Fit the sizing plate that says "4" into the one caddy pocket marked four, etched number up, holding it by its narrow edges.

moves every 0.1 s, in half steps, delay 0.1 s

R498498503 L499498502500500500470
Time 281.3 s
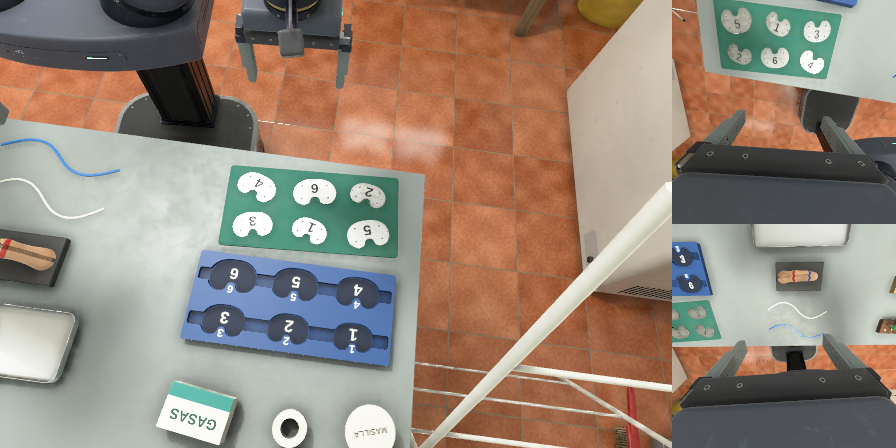C569 R400606321500600500400500505110e352530381 L496622350500600500400500505110e470525413

L496502499497502500500
L492508497494504501500
L487520491490506503500
L479534482485512504500
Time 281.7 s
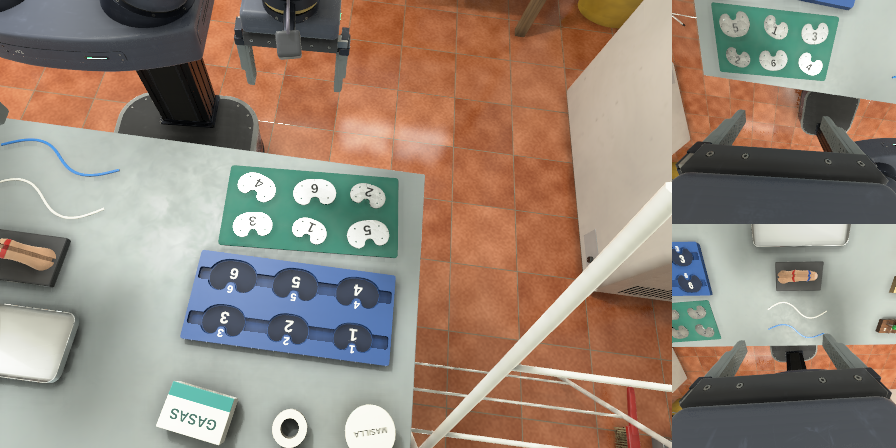C569 R400606321500600500400500505110e352530381 L495623349499600498400499507101e470525413

L473546473479516505500
L467556466474520506500
L464560464471522509500
L463560463471522509500
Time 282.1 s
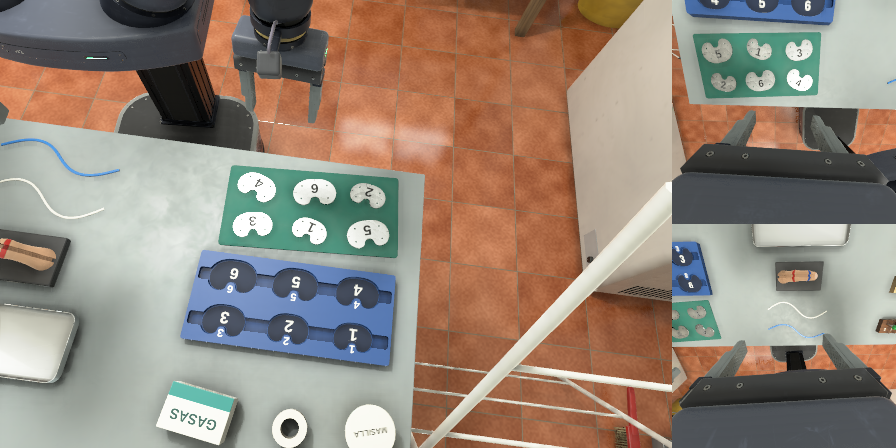C569 R400606321500600500400500505110e352530381 L489636341492598480402497522080e473526408

L461562465470522508500
L463564466470522508500
L468560469471522506500
L470558470473520507500
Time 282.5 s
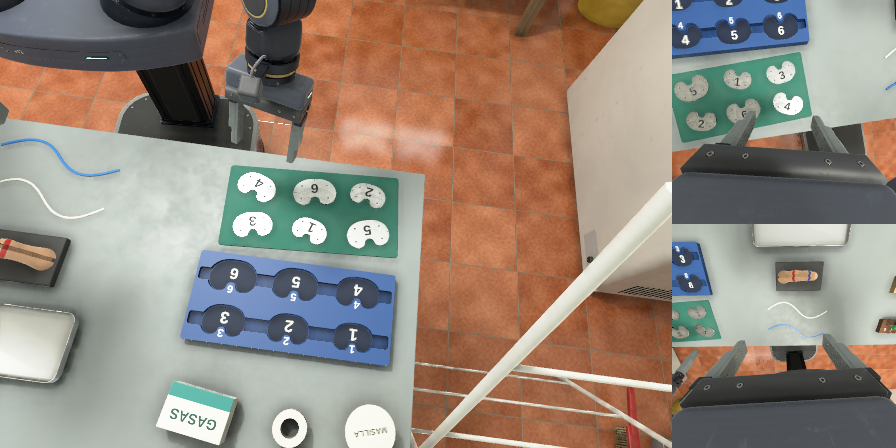C569 R400606321500600500400500505110e352530381 L482647335484592465407497536080e478529401

L473552476476516505500
L479548482482512504500
L484536488489508502500
L489524492494504501500
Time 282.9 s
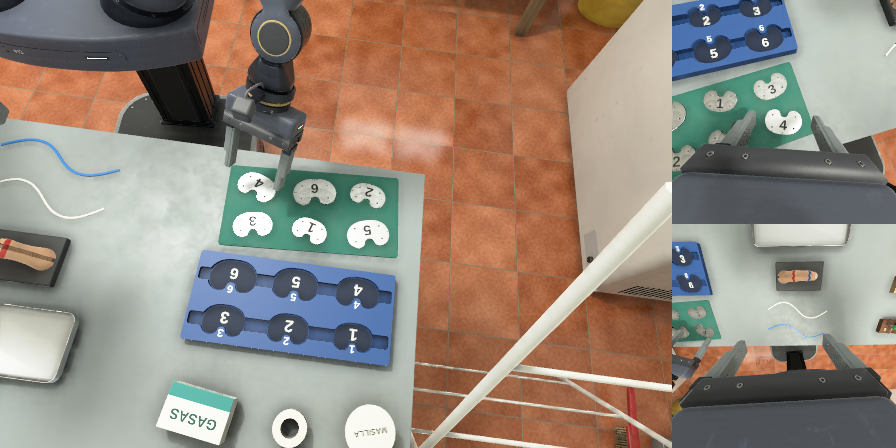C569 R400606321500600500400500505110e352530381 L477659330476586454411500546080e492539396

L492512497
hold
L499498502
hold
hold
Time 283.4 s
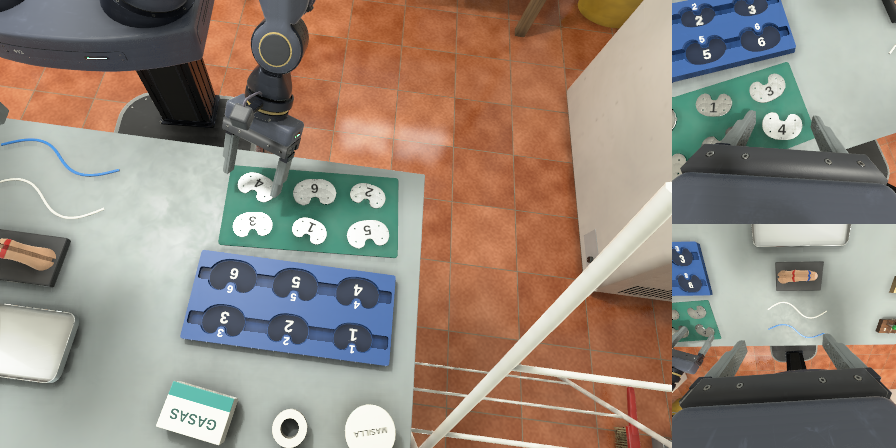C569 R400606321500600500400500505110e352530381 L476661329475585453412500547080e497544396

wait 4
L498498503
hold
L498496503
hold
hold
L499500502
L499506502
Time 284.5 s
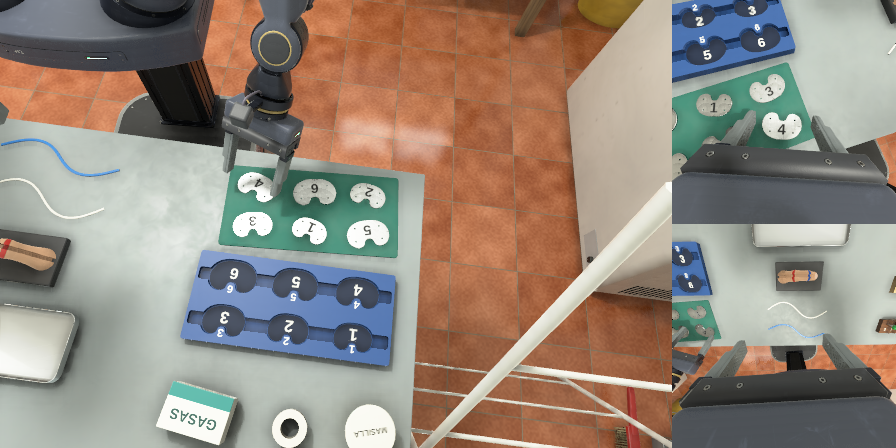C569 R400606321500600500400500505110e352530381 L476661329475585453412500547080e497543396

L500514503
L500522503
L499526502
L499522502
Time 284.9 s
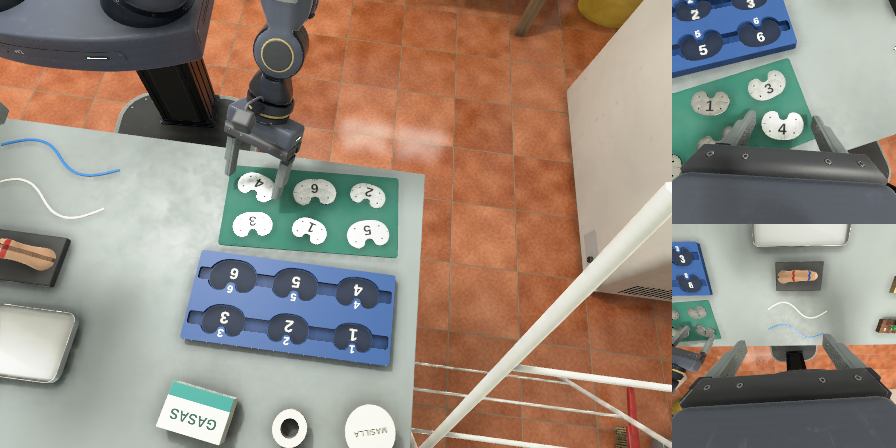C569 R400606321500600500400500505110e352530381 L477665329475585453412500547080e501548395

L499514502
L499510502
L499508502
hold
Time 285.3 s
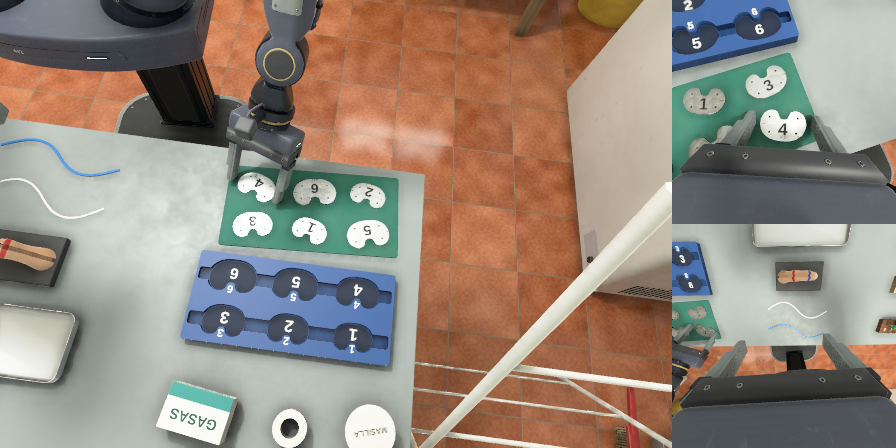C569 R400606321500600500400500505110e352530381 L477668329475585453412500547080e504551395

hold
L499500502500500500483
hold
hold
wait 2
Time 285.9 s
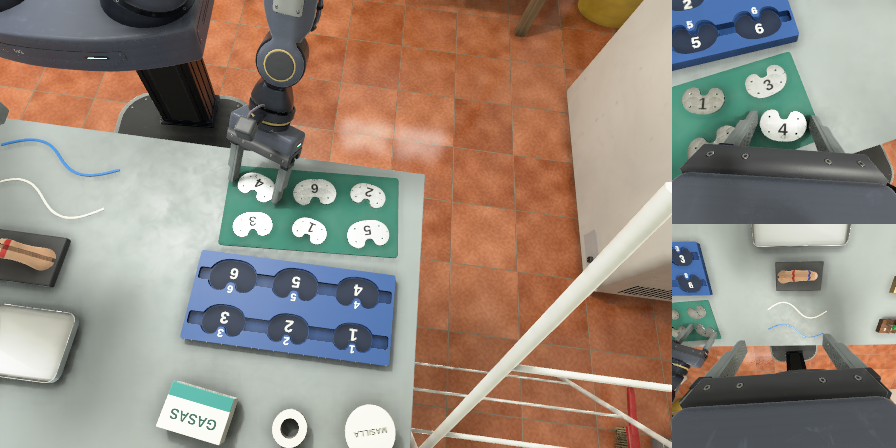C569 R400606321500600500400500505110e352530381 L477668329475585453412500547068e504551395

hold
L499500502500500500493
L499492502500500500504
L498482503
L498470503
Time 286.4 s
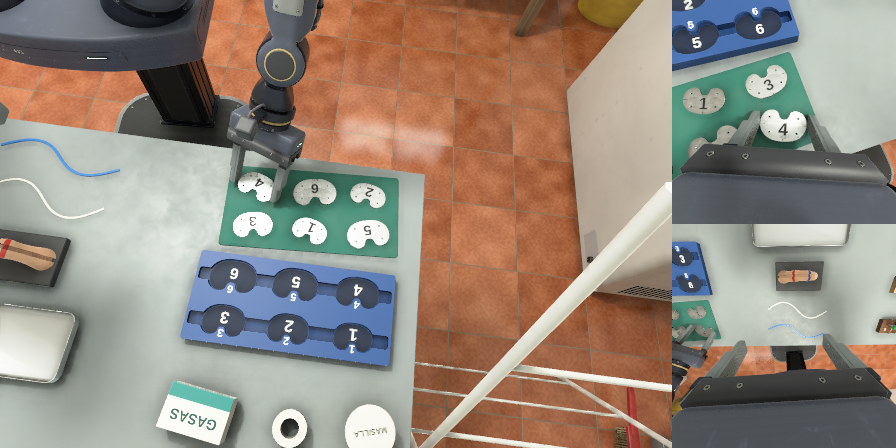C569 R400606321500600500400500505110e352530381 L477668329475585453412500547068e504551395

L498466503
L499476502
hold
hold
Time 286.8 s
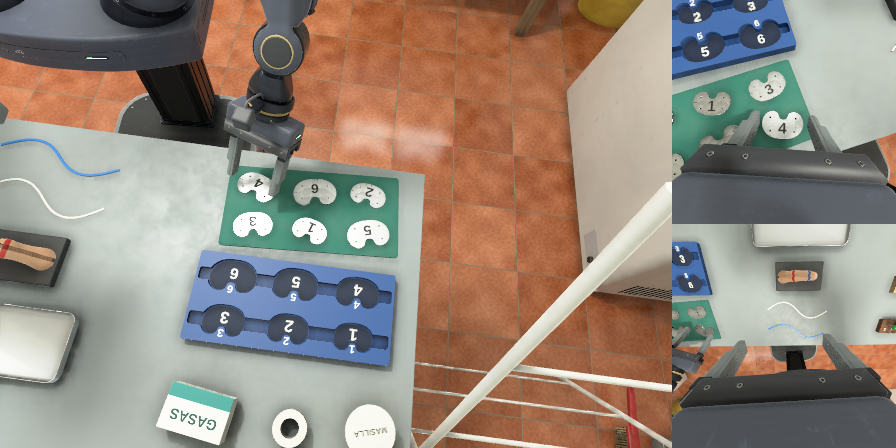C569 R400606321500600500400500505110e352530381 L477663329475585453412500547069e499545396

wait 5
L499498502500500500518
hold
hold
hold
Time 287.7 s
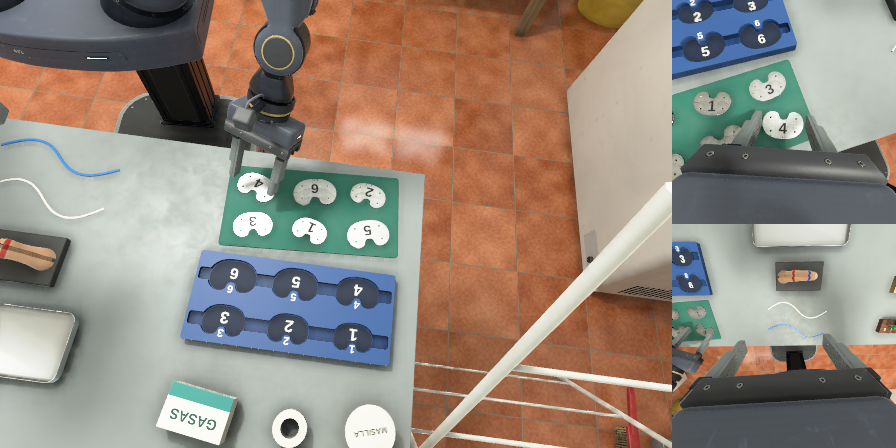C569 R400606321500600500400500505110e352530381 L477663329475585453412500547073e499545396

hold
hold
L497504500
L497514500500498500500
L497520500
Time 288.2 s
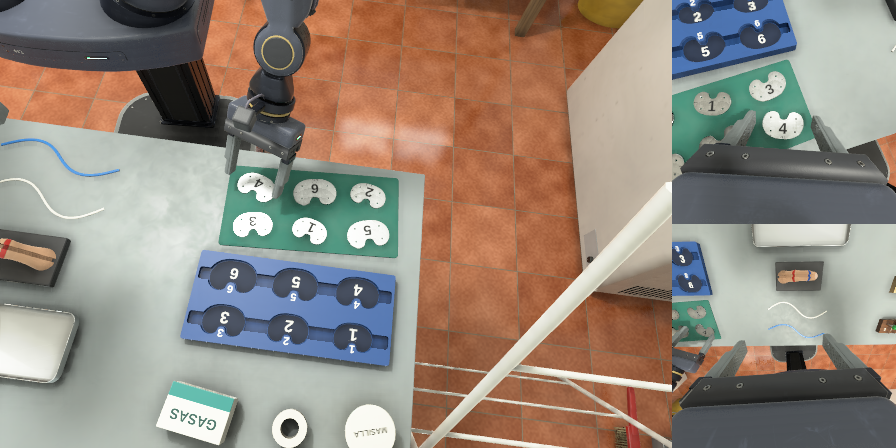C569 R400606321500600500400500505110e352530381 L477663329475585453412500547080e500547395

L499520502498498499500
L499518502498498499500
L498516503
L499508502
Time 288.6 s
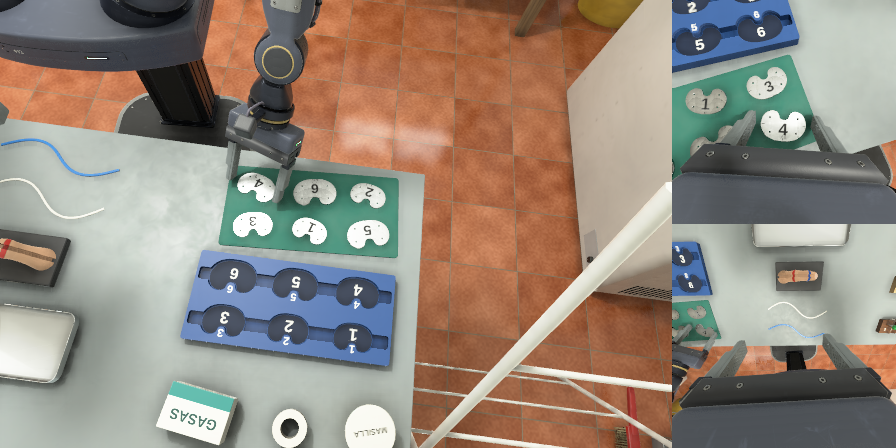C569 R400606321500600500400500505110e352530381 L477668329476585453411500545080e505552395

hold
hold
L499502502500500500483
hold
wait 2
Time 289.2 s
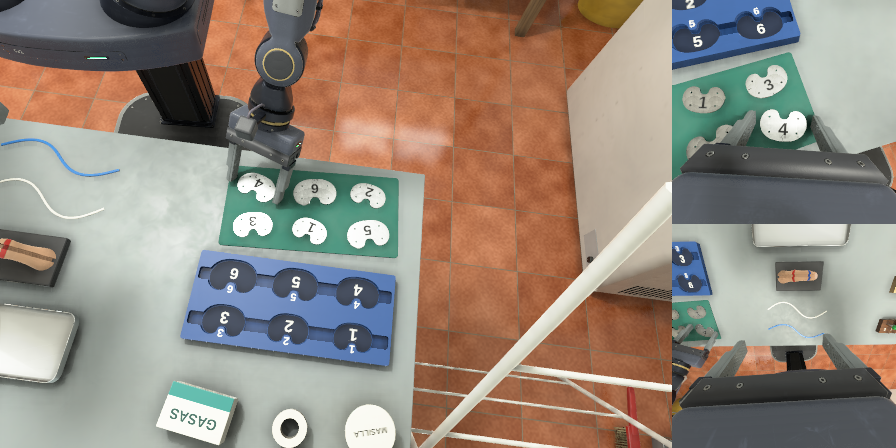C569 R400606321500600500400500505110e352530381 L477668329476585452411500545080e505552395

hold
hold
hold
L496502502501500498493
L496502502501500498504
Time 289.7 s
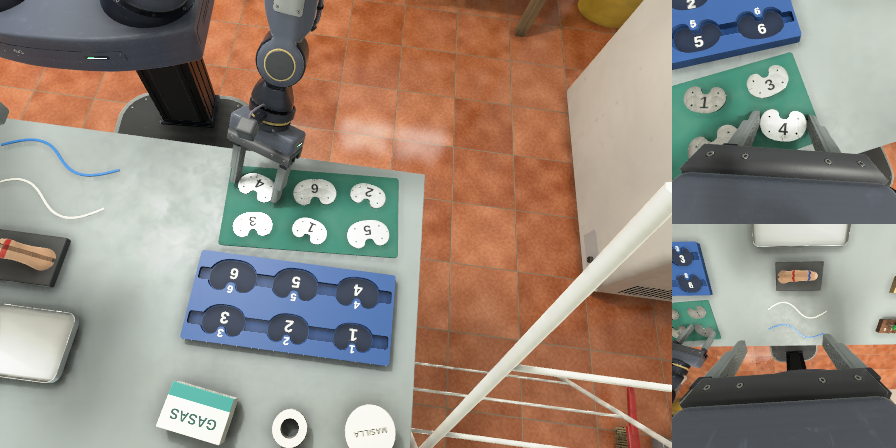C569 R400606321500600500400500505110e352530381 L477668329476585452411500545068e505552395

L496502502500500500500
hold
hold
hold
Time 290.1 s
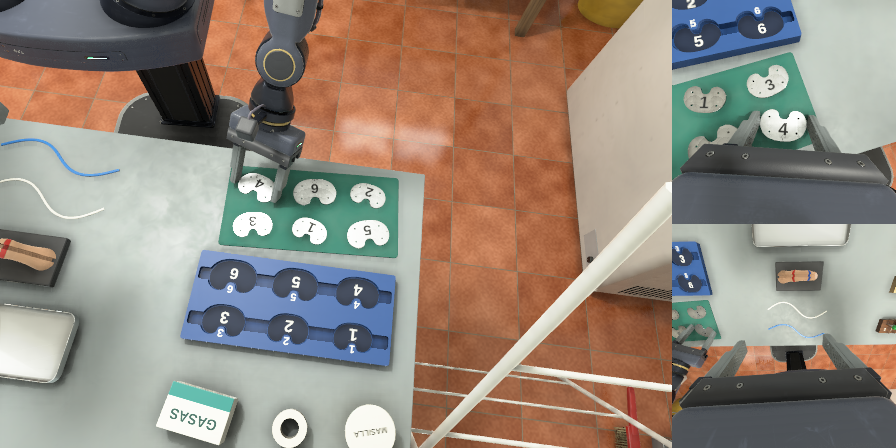C569 R400606321500600500400500505110e352530381 L477668329476585453411500545068e504552395

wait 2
L496494502
L496486502
L496472502
L498466503
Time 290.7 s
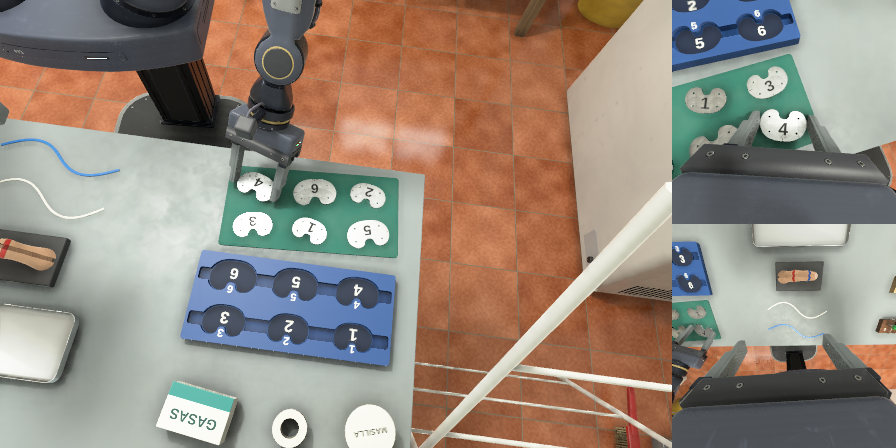C569 R400606321500600500400500505110e352530381 L477667329476585453411500545068e503550395

L499474502
hold
hold
hold
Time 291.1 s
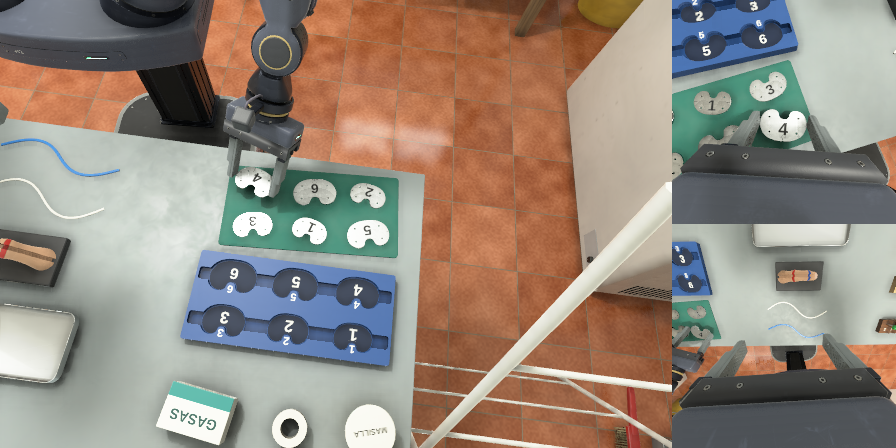C569 R400606321500600500400500505110e352530381 L477663329476585453411500545068e499546396

L504492495500498500500
L512484487500496500500
L528472471500492500500
L543466455500488500500
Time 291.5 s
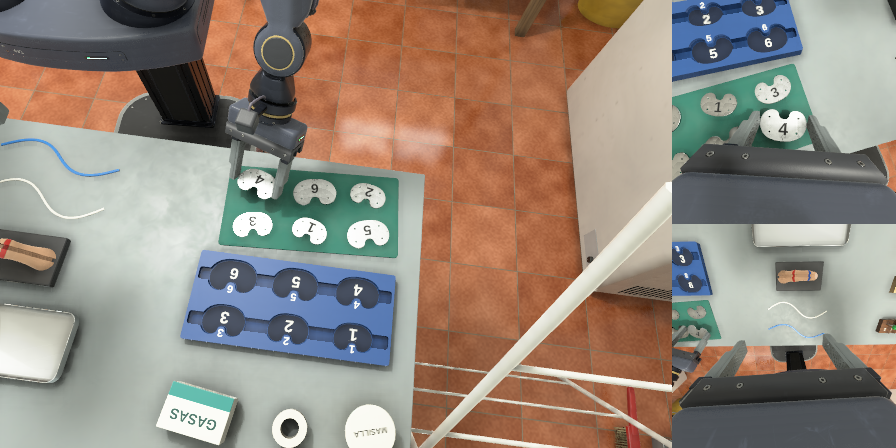C569 R400606321500600500400500505110e352530381 L479661327477585452410500543068e498544395

L557466438498484499500
L568470426498484499500
L573480420500482500500
L573490420500482500500
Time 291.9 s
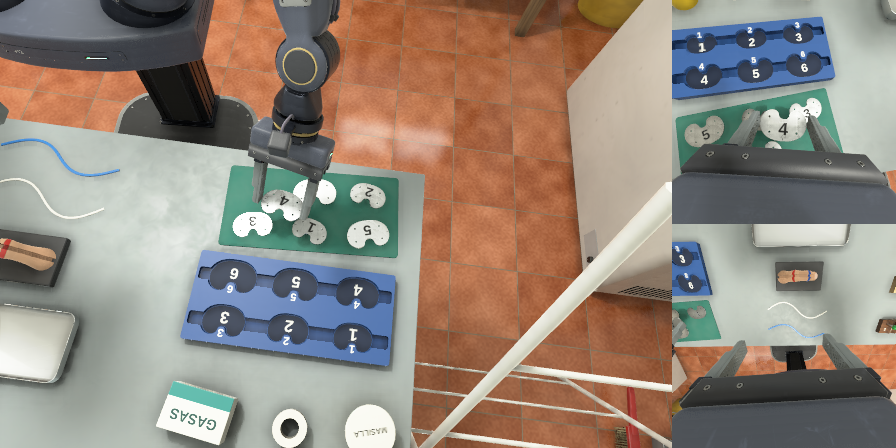C569 R400606321500600500400500505110e352530381 L493655311483585450405499532068e492542387

L576496419498480499500
L576498422498480499500
L572502424498482499500
L567506428498484499500
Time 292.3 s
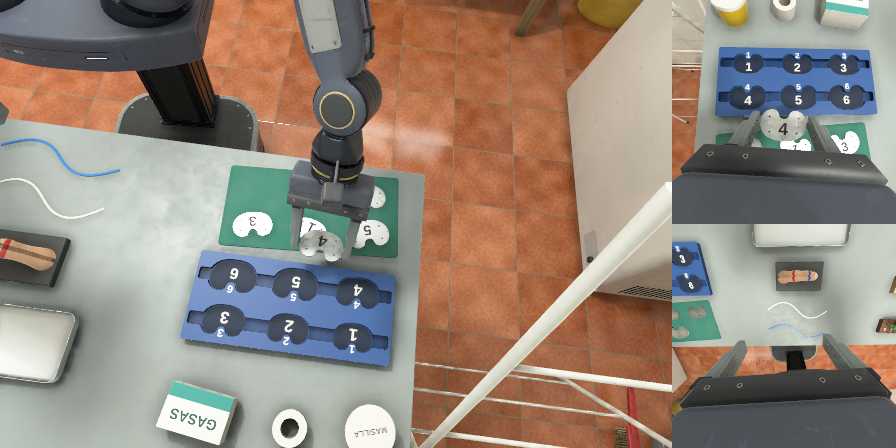C569 R400606321500600500400500505110e352530381 L508655296489585448402499520068e492547378

L555510441498488499500
L541510453
L528510468
L516506485
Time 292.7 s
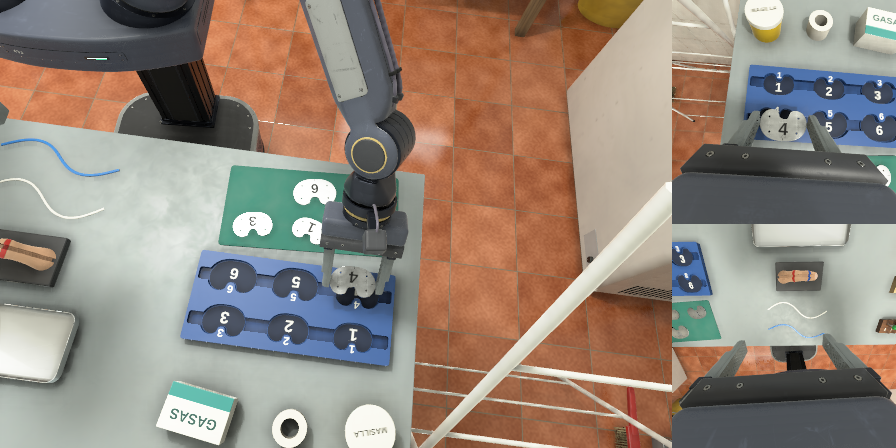C569 R400606321500600500400500505110e352530381 L519657283492585447401500514068e494558367

L508500496
hold
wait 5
L499506502
L499514502500498500500
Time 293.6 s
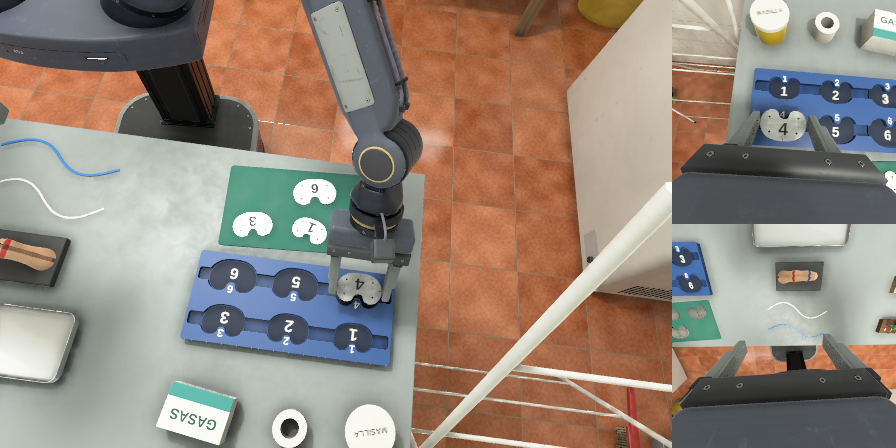C569 R400606321500600500400500505110e352530381 L520658282493584447401500514068e494559366

L500524503
L500528503
L500526503
L499516502500500500500
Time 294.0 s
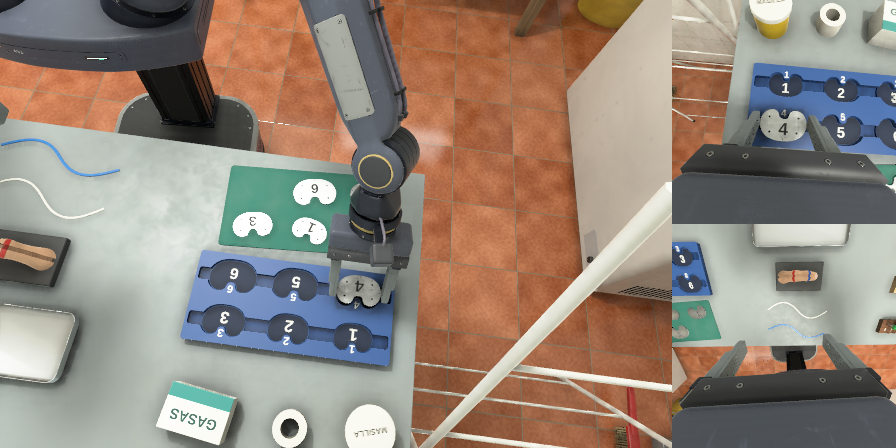C569 R400606321500600500400500505110e352530381 L520663282493585447401500513068e495562365

L499510502
L499508502
L499506502
L499506502
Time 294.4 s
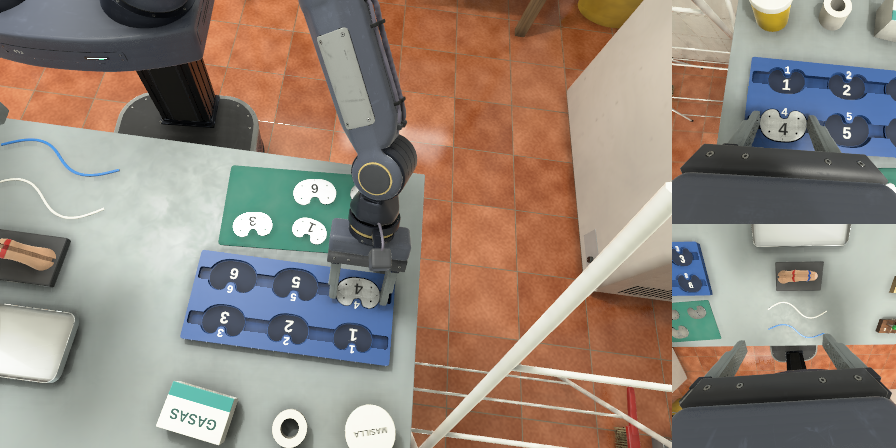C569 R400606321500600500400500505110e352530381 L521666282493585447401500513068e497564365

hold
hold
L498500503500500500511
hold
hold
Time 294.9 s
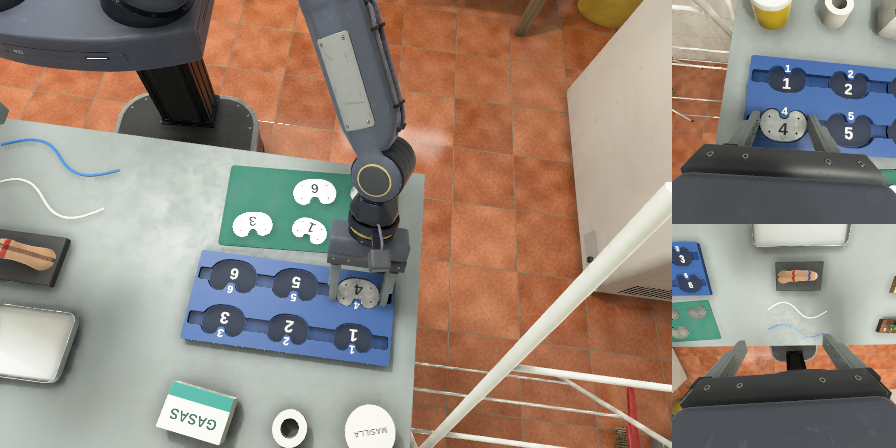C569 R400606321500600500400500505110e352530381 L521667282493584447401500513068e497564364

hold
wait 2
L497496500
L497488500e492494497
L499476502e487486498
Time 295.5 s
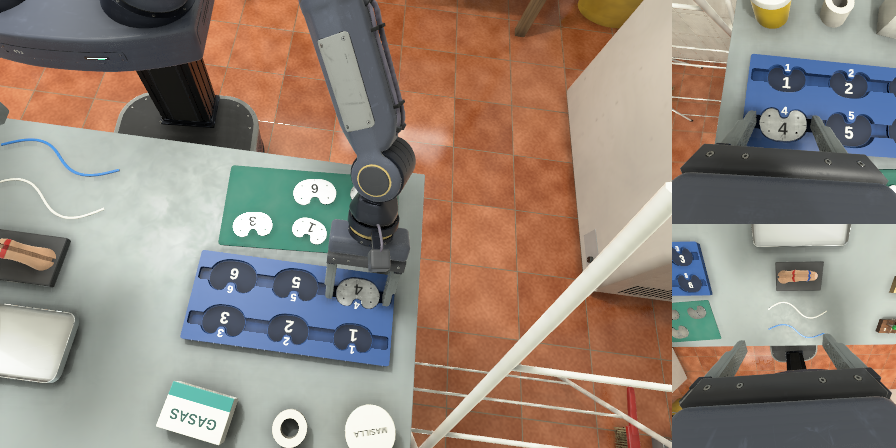C569 R400606321500600500400500505110e352530381 L520667282493585447401500513079e496564364

L500456507
L501438513
L501424526
L502420538
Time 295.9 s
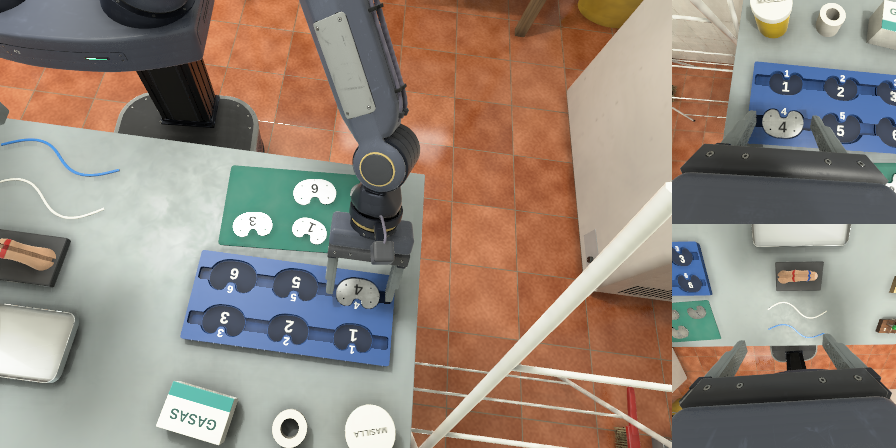C569 R400606321500600500400500505110e352530381 L521660283493585447401500513079e494559366

L503428540
L503444534
L501460523
L499474514
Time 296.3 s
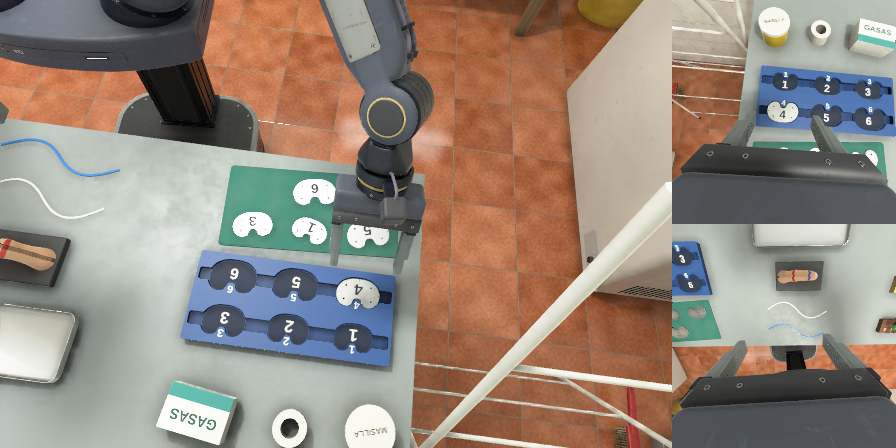C569 R400606321500600500400500505110e352530381 L522645290493584447401500512079e491549374

hold
L499494504
hold
hold
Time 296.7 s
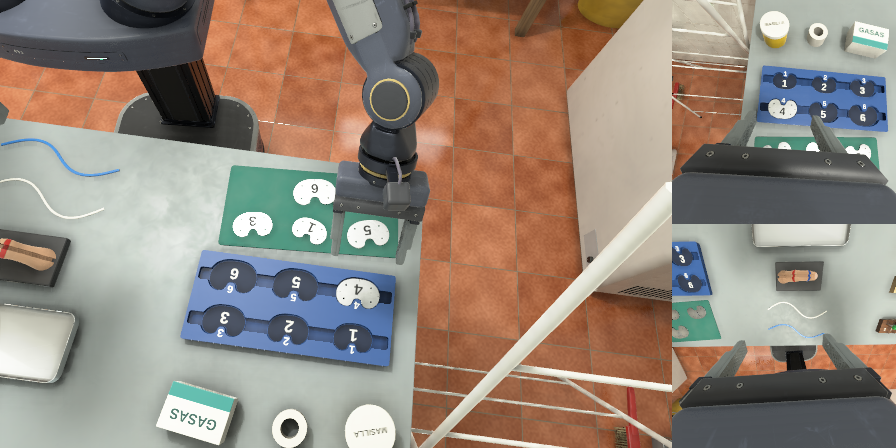C569 R400606321500600500400500505110e352530381 L522642292493585447401500513079e490547376

hold
hold
hold
hold
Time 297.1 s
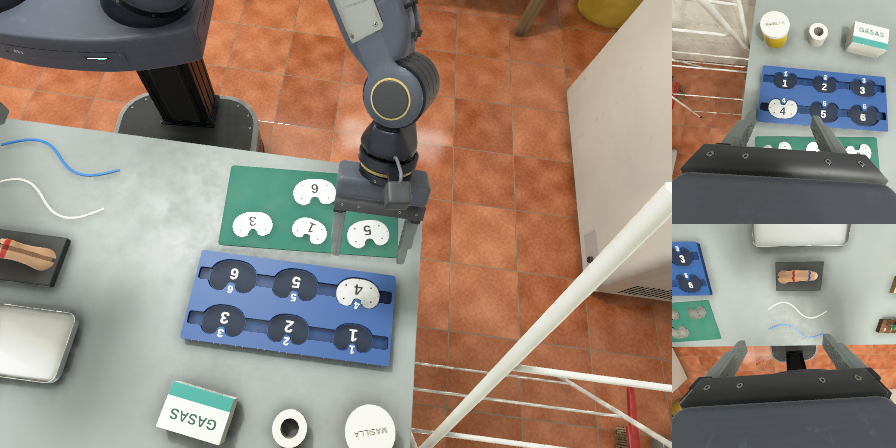C569 R400606321500600500400500505110e352530381 L522642292493585447401500513079e490547376

hold
hold
hold
hold
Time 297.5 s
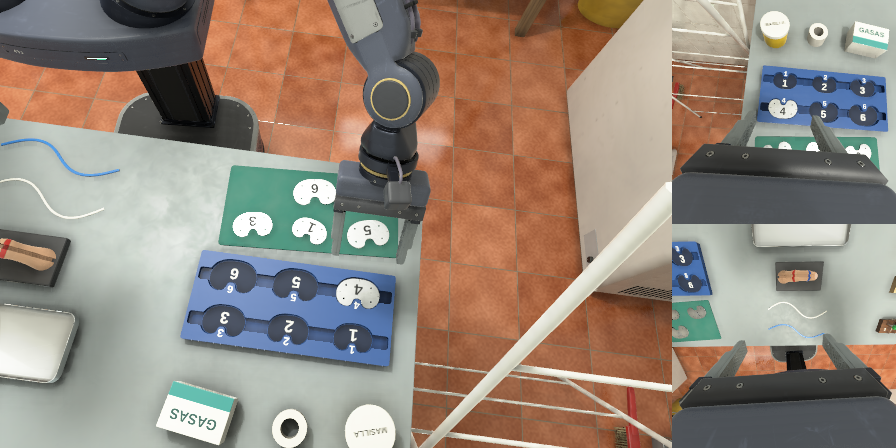C569 R400606321500600500400500505110e352530381 L522642292493585447401500513079e490547376

done
